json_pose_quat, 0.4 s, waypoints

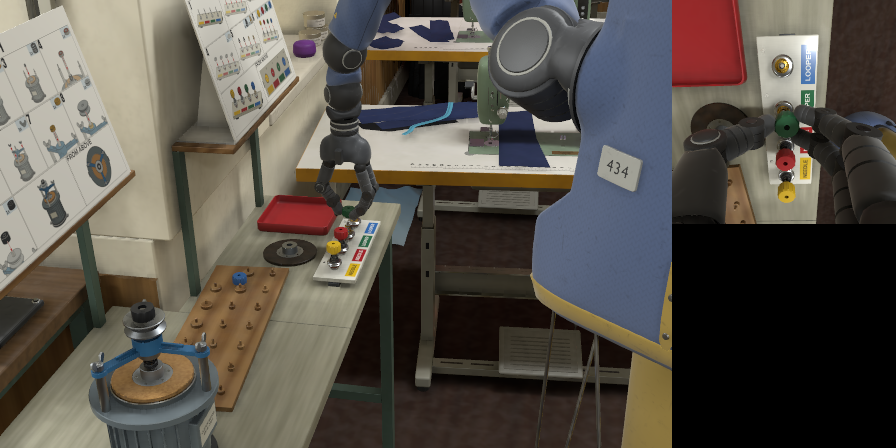R -59 -861 97, 0 -1 -100, -53 85 0, 17, tips 0 -20 176, 15 20 178, -15 19 178. Base. Camera 1062 538 936, -55 -71 -44, -78 63 -4
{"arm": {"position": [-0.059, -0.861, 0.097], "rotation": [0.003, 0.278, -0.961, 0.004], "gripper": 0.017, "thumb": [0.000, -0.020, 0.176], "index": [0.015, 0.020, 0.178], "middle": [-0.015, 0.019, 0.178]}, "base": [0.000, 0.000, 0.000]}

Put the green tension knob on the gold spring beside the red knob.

{"arm": {"gripper": 0.003, "thumb": [0.000, 0.003, 0.166], "index": [0.015, 0.002, 0.171], "middle": [-0.015, 0.000, 0.171]}, "base": [0.000, 0.000, 0.001]}
